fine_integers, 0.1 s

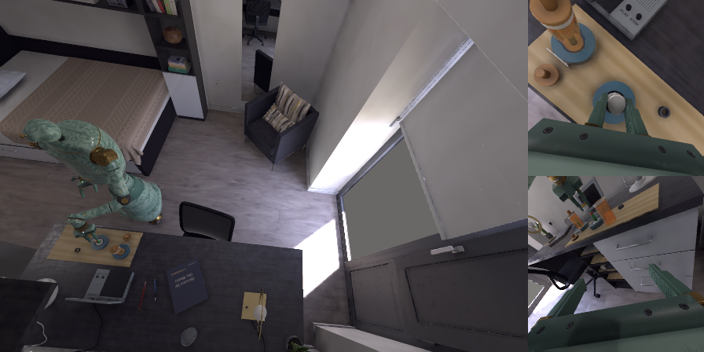R 197 -91 783, 70 61 -37, 52 -79 -31, 110. L 520 227 865, 35 26 -90, 61 -80 0, 29. Base. Camera 596 1337 2445, -52 -3 -85, -24 97 11
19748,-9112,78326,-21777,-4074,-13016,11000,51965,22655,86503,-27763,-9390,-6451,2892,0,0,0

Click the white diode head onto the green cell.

19742,-9103,78328,-21777,-4075,-13018,11000,51981,22149,85636,-28133,-8601,-6531,1894,-8,13,0
